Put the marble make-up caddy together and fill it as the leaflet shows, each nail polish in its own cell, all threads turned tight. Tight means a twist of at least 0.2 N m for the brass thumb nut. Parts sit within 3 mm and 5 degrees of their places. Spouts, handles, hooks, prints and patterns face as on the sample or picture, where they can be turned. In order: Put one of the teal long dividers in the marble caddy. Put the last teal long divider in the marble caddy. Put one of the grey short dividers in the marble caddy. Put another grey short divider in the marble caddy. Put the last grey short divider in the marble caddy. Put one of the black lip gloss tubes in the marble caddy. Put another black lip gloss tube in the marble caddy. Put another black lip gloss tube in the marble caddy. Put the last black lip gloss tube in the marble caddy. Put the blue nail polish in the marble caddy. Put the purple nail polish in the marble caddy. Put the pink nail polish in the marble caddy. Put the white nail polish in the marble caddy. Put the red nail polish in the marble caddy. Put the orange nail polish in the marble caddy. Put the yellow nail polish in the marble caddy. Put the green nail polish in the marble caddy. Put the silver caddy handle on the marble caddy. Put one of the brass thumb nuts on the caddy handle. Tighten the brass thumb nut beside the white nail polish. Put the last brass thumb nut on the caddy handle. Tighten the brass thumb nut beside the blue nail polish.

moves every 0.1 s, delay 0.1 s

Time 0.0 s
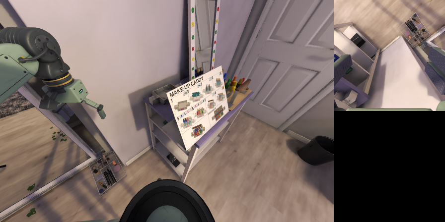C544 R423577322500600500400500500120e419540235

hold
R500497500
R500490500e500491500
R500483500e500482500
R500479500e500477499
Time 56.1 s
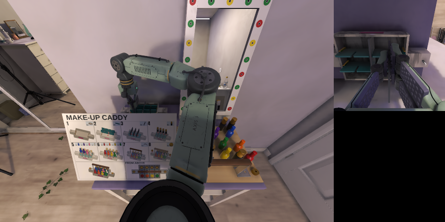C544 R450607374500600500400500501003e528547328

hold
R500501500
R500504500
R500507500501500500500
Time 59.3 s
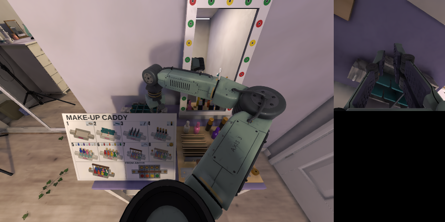C544 R488612356499600500413499450015e562552308

R547499477499481499500e532508461
R547500477499481500500e530511459
R546500476499481500500e527510457
R545500473499480500500e525512455
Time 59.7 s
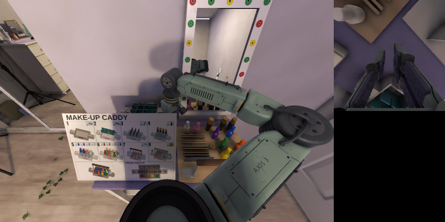C544 R507612347499600500430500428015e576555292

R542500470499481499500e523512453
R539500468500481499500e519512452
R538499465500480499500e517513448
R536499463499480500500e513514448
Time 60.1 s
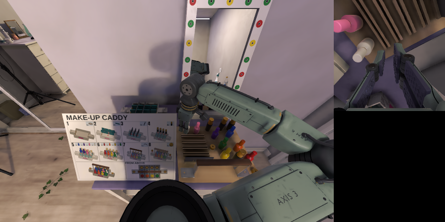C544 R524612335500600501452500412015e586560272

R534499460499480500500e510517446
R532500459499481500500e505506441
R531500458500481500500e499498436
R530500458499481499500e496501439
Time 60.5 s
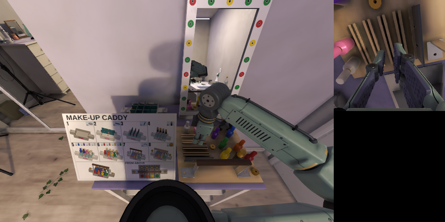C544 R538612318499600500478500402015e590566249

R526501462499483499500e492500444
R520506472499487500500e491497455
R511510484499493500500e494499475
R504510494499497500500e498501491
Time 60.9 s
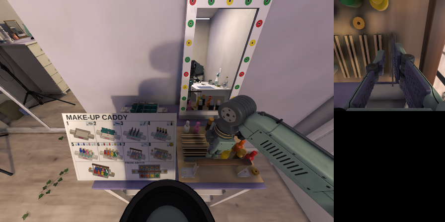C544 R548613305500600500499500400015e588565226

R501506499e500501499
hold
hold
hold
R500503500
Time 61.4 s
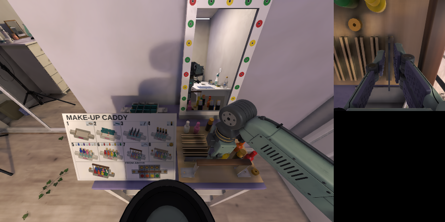C544 R548615304500600499501499400015e587565223

R500507500
R500513500
R500517500
R500515500
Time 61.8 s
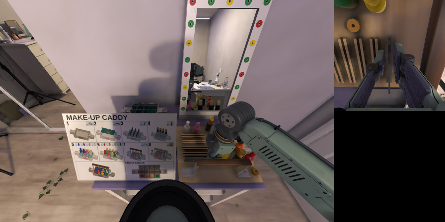C544 R549618304500600499500499400015e587567224

R500511500
R500505500
hold
hold
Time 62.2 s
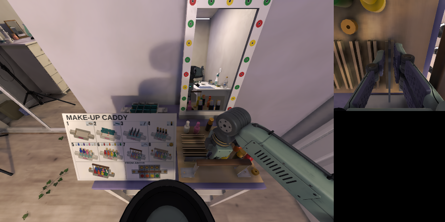C544 R548623304500600499501499400015e588570223

R500500500501500500485
hold
R500500500500500500500
R500500500
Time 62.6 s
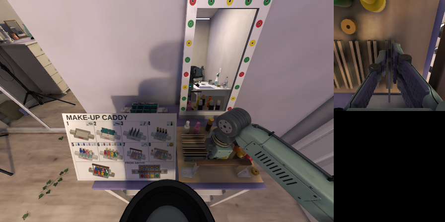C544 R548622304500600500501500400005e588570223

hold
hold
hold
hold
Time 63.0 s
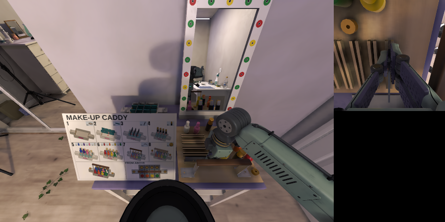C544 R548623304500600500501500400003e588570223

R500499500
R500494500
R500487500
R499479502499501500500
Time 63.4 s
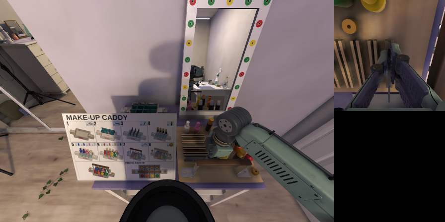C544 R548621304500600500501500400003e588570223

R497475505499503500500e500481510
R488477516500508500500e502476523
R480483528500514500500e504475538
R475490536500519500500e503475549
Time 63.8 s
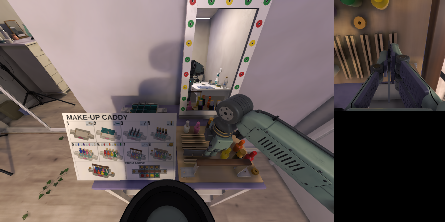C544 R545612308500600499493499400003e588563228

R474495538500520500500e500477551
R472496538501520500500e497479551
R471496538501520500500e494481550
R472496536501520501500e491483546
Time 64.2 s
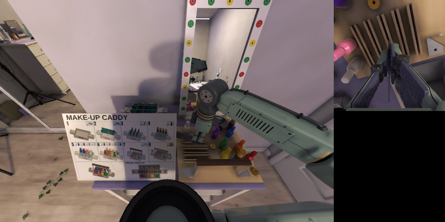C544 R534609323500600499466499406003e588553249

R471496536501521501500e489486546
R469497534501521500500e490500549
R468497533501520500500e488502548
R466497532501520500500
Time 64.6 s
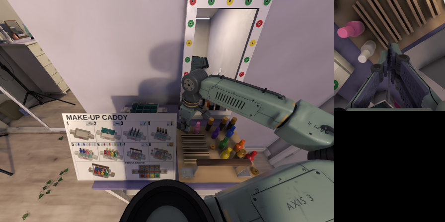C544 R522608338500600499440499420003e583548269

R466496530500520500500e482497544
R464496528500520500500e481505545
R463496528500521500500
R463496527501521500500
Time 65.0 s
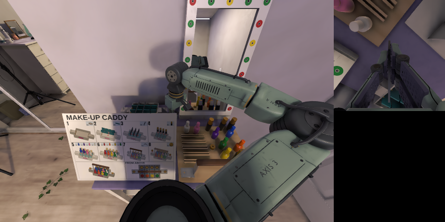C544 R508606350500600499420499440003e576548288

R462496527501521500500e475505539
R462496526501520500500e474507537
R462497526501520500500
R462496526501520500500
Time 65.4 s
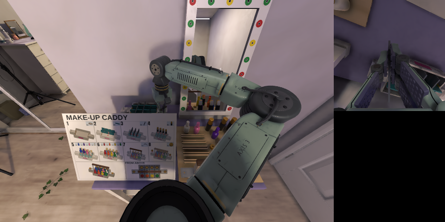C544 R492605361500600499406500466003e565549304

R461496526501520500500
R464498524501519500500e467494524
R468500521501517500500e470495520
R479506514501511501500e481499513
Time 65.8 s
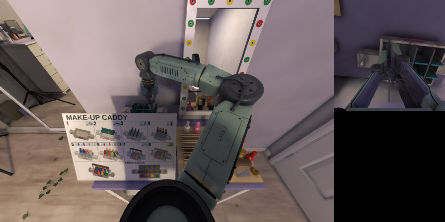C544 R477604371501600499400500493003e551547316

R490510507501505501500
R498508503
R500504501500501500500
R500501500
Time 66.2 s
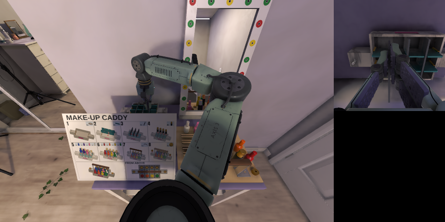C544 R473607374500600500400500500003e545547320

hold
hold
R501503500
R501507500
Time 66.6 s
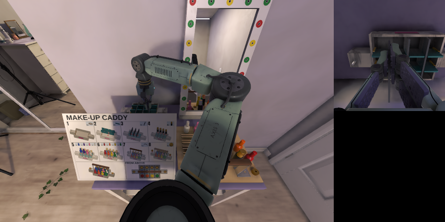C544 R473607374500600500400500501003e545547320

R500511500501500500500
R500512500
R500515500
R500518500
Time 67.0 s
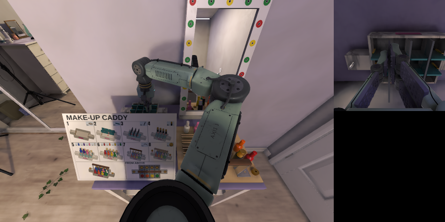C544 R473611374500600501400500501003e546549320

R500519500
R500519500e500506502
R500516500
R500511500
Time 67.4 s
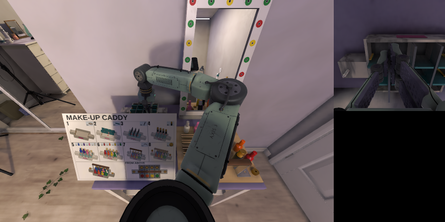C544 R473619374500600501400500501003e547553321

R500506500
hold
hold
R500501500500500500527
hold
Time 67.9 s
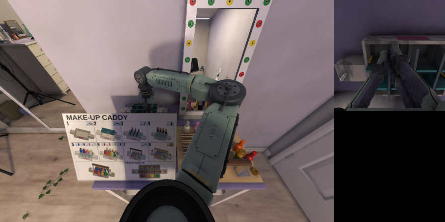C544 R473621374500600501400500501003e547554322

hold
hold
hold
hold
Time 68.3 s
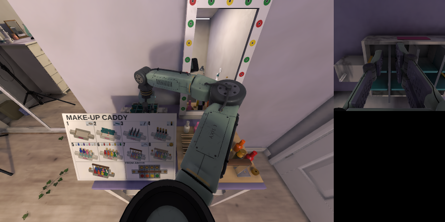C544 R473621374500600501400500501026e547554322

hold
hold
R500496500
R500490500
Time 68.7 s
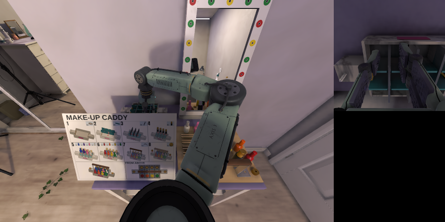C544 R473621374500600501400500501033e547554322

R507482498
R519476495
R534478491e523487479
R546485488e531490472
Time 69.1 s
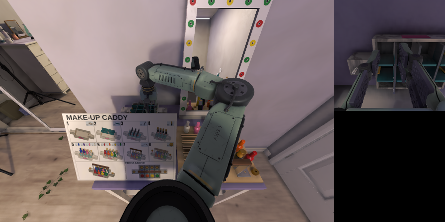C544 R478614372500600501400500501033e549551319

R554492487e536494466
R556495486499500500500e535500465
R557494486e533501464
R555494486e530501463
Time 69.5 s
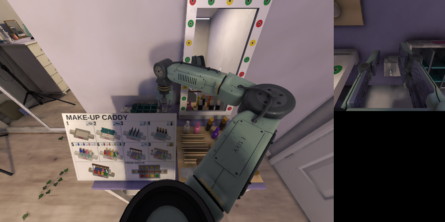C544 R499610367500600501400500501033e563548306

R557494486e527499462
R556495486e525501461
R558494486e522503463
R556495486e519504464
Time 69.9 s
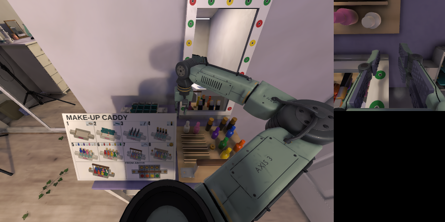C544 R522607362499600501400499501033e575549290

R556494486e517503463
R557494485e514503465
R555494486e511503469
R551495487e509503473
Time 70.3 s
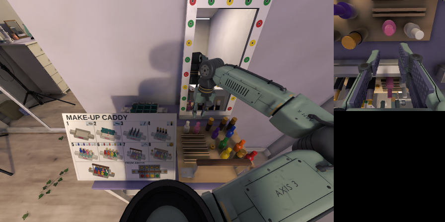C544 R546605356500600501400500501033e583551275

R540496490e506502480
R527497493e503501487
R515499496e501500494
hold
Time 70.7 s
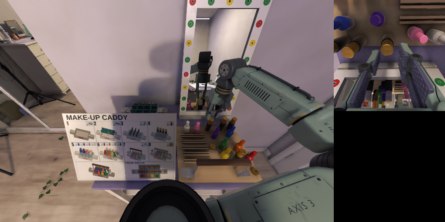C544 R560603352499600500400499501033e585552266

hold
hold
hold
R500505500
R500510500
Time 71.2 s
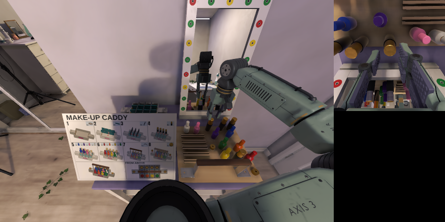C544 R561603352500600500400500501033e586552265

R500517501
R500520501
R500519500
R500514500
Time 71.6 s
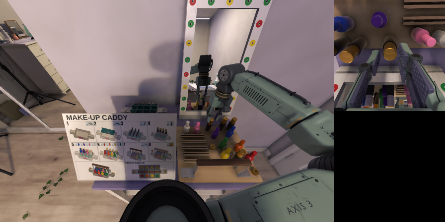C544 R561609352500600500400500501033e586555265

R500507500
hold
hold
hold
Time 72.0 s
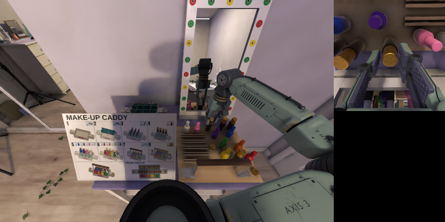C544 R561613352500600500400500501033e587557265

R500499500500500500486
hold
R500500500
hold
hold
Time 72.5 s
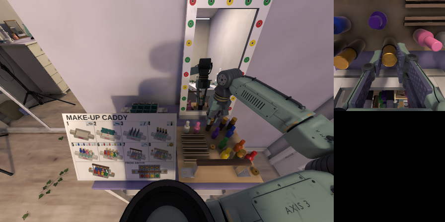C544 R561613352500600500400500501024e587557265

hold
R500497500e499496500
R499491500e498492500
R493483503e496489505
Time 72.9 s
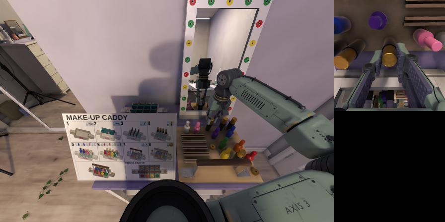C544 R561613352500600500400500501023e587557265

R481478508e493486513
R466479514
R454486518
R448491520e485491537
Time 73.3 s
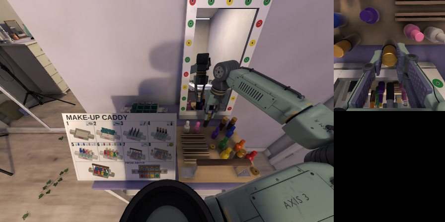C544 R554605355500600500400500501023e584551270

R446494521e483491538
R445494522e480491539
R448494521e478493538
R447494521e475494539
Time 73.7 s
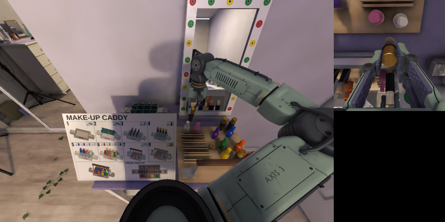C544 R533602363500600500400500501023e578548285

R446494521e472494539
R446494521e470495538
R447494521e468495536
R447494521e465496535
